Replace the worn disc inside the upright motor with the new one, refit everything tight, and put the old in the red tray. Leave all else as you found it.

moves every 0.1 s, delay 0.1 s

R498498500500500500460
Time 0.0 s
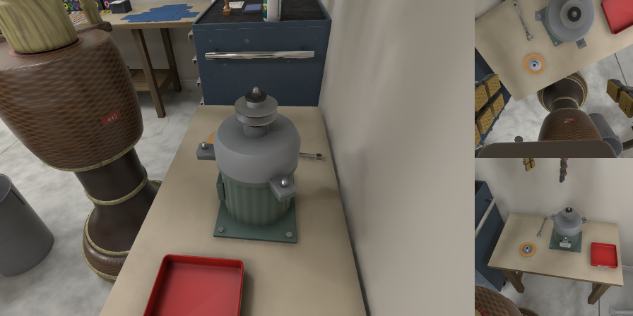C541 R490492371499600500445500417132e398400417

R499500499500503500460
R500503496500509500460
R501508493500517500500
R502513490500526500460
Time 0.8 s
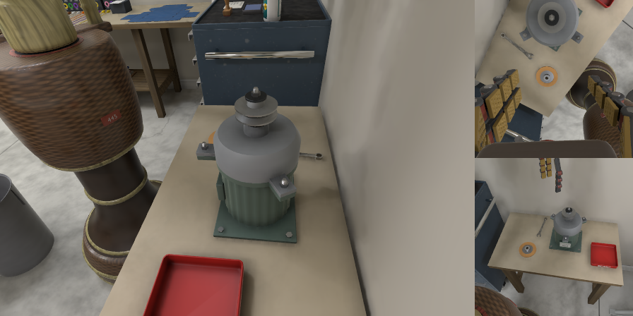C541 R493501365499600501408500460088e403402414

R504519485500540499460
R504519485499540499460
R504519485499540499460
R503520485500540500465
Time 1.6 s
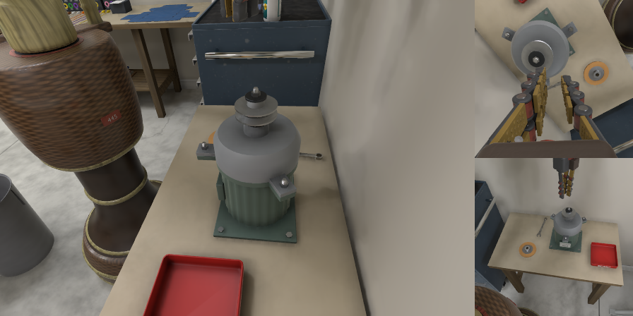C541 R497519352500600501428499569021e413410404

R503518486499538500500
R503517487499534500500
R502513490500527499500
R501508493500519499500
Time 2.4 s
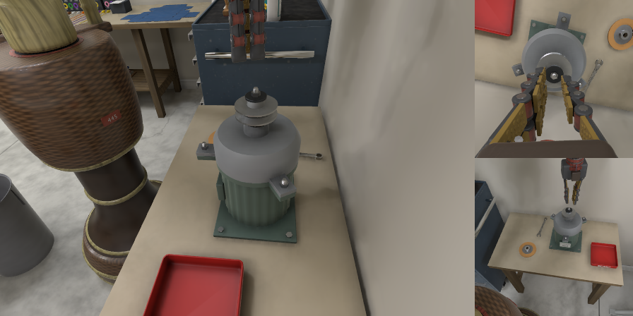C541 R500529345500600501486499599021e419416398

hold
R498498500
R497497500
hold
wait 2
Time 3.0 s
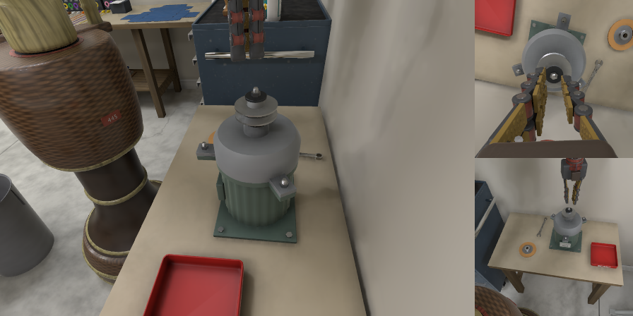C541 R499529345500600500485500599021e418416398

R499499499500501500500
R501504500500506500500
R503511501500511500500
R506520501500516500500
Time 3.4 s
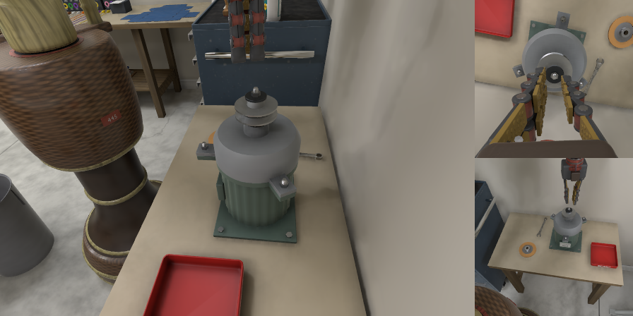C541 R500530345500600500491500600021e419416398

R507525501499519500500
R505525501500515500500
R501519501500507500500
R498509499
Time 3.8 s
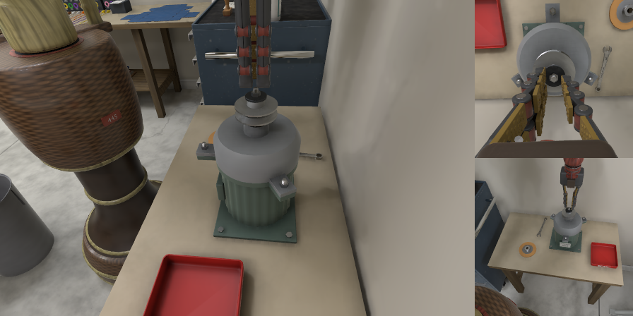C541 R503541346499600500513500599021e424421396

hold
R498498500500500499500
hold
hold
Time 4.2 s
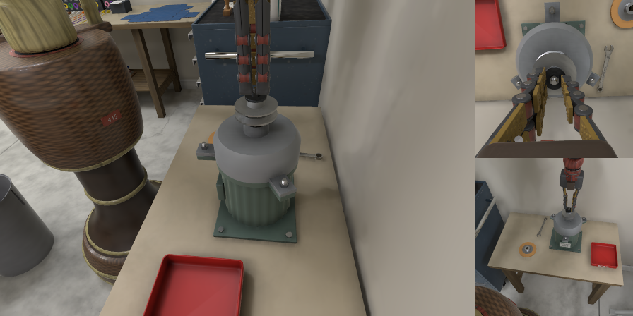C541 R503542346500600500513500599021e424422396

R499502500
R499505500
R499506500
R499504500
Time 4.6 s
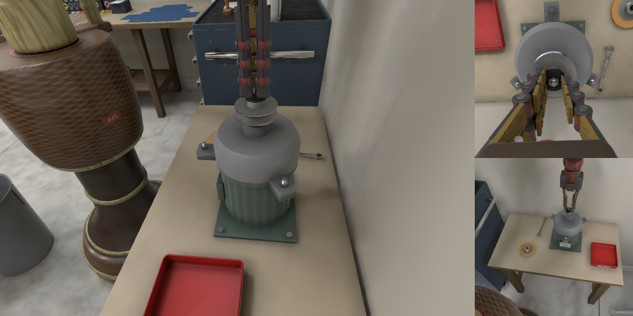C541 R503544346500600500513500599021e425423395

hold
R498499500
hold
hold
R498499500500500500487
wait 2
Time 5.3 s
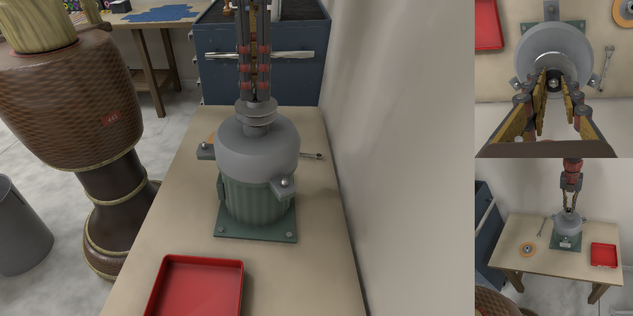C541 R503545346500600500513500599021e425423395

hold
hold
hold
hold
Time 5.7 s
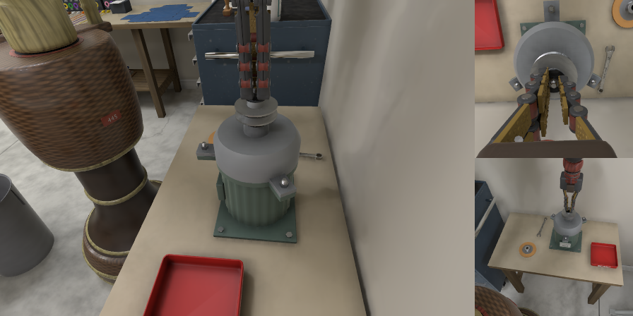C541 R503545346500600500513500599012e425423395

hold
R499499500500500500492
hold
R499499499500487500500
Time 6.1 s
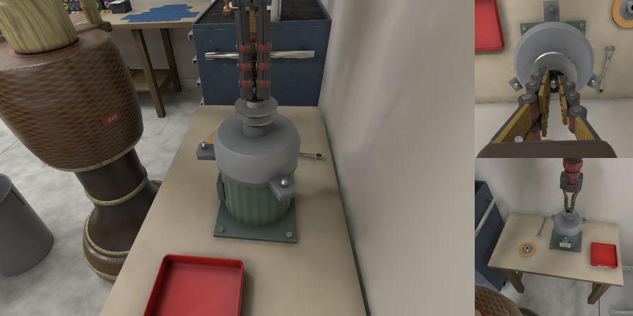C541 R503545346500600500513500599011e425423395

R499499499500464500500
R499498499500447500500
R499498499499441500500
R499498500499440500504
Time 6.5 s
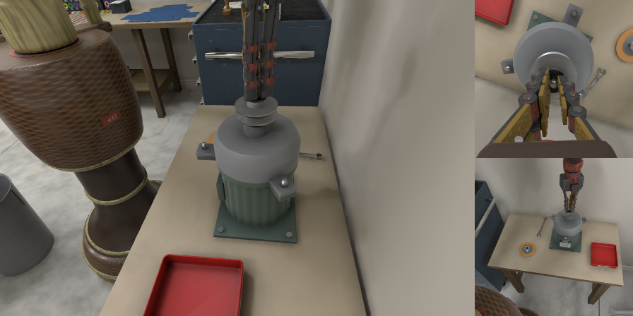C541 R503545346500600500460500592010e426423395

R499498500500440500500
R499498500500440500500
R499498500500440500500
R499498500500439500500
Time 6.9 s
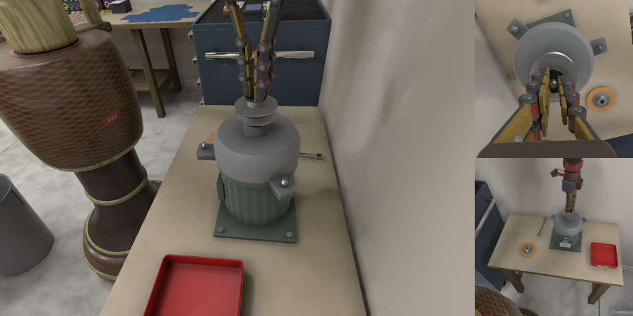C541 R503545346500600500404500529011e426423395

R499498500500440500500
R499498500500440500500
R499498500500440500500
R499498500500440500500
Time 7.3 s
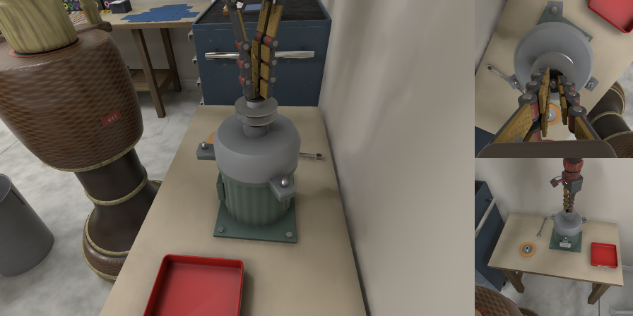C541 R503545346500600500416500446011e425423395

R499498500500440500500
R499498501500440500500
R499498501500440500500
R499498501499440500500
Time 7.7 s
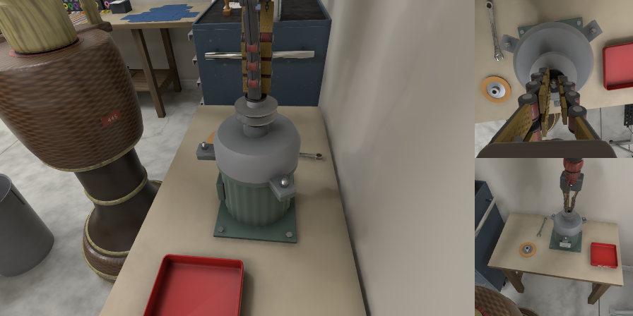C541 R503545346500600500498500400011e425423395

R499498501499440500500
R499498501500440500500
R498498501500440500500
R498498500500440500500
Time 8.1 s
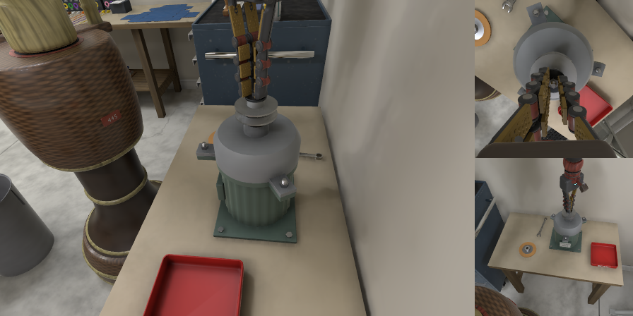C541 R503545346500600500567500426011e425423395

R498498500500440500500
R498498500500440500500
R498498500499440500500
R498498500499440500500
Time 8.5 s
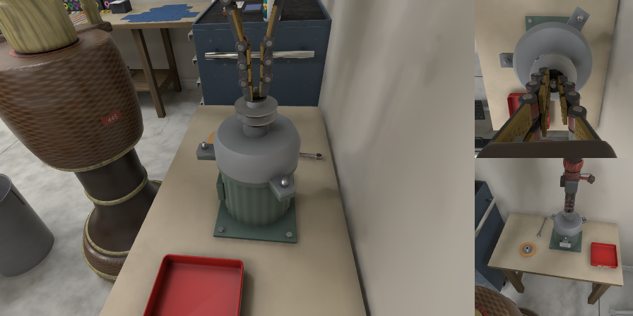C541 R503545346500600500600500503011e425423395

R498498500499439500500
R498498500499452501500
R498498500500476501500
hold
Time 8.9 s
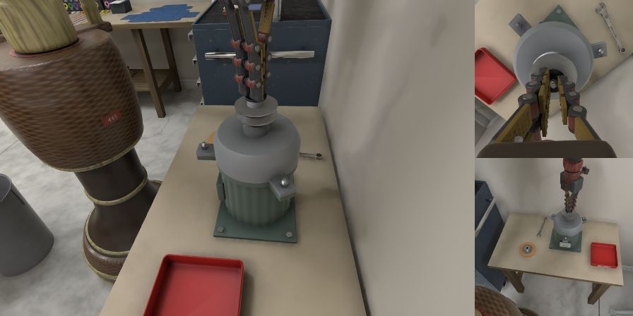C541 R503545346500600500572500570011e425423395

R498498500500500500500
hold
hold
R498498500500500500510
R498498500500500500509
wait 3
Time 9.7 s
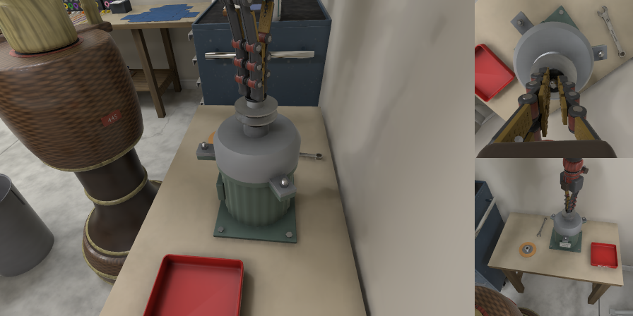C541 R503545346500600500570500571012e425423395

hold
hold
R499499499
R499499499500513500500
R499498499500536500500
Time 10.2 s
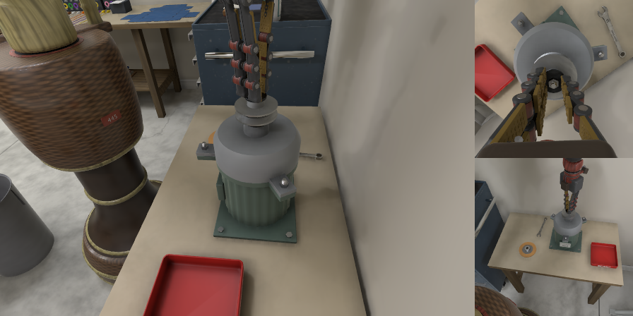C541 R503545346500600500571500571020e425423395

R499498500500553499500
R498498500500559499500
R498499500500561500500
R498498500500561500500
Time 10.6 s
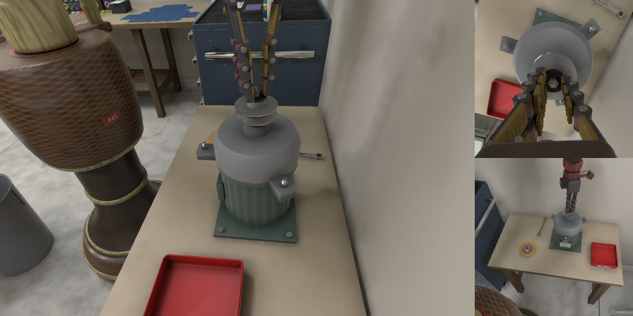C541 R503545346500600500599500514020e425423395

R499499500500560500500
R499498500500560499500
R498498500500561499500
R498499500501561499500
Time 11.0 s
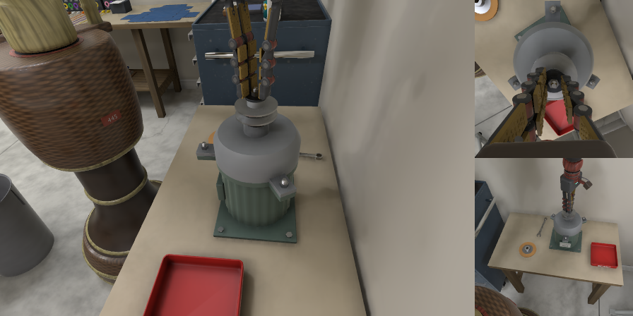C541 R503545346500600500574500433020e425423395

R498499500501560500500
R499498499500560500500
R499498499500560500500
R499498500500561499500
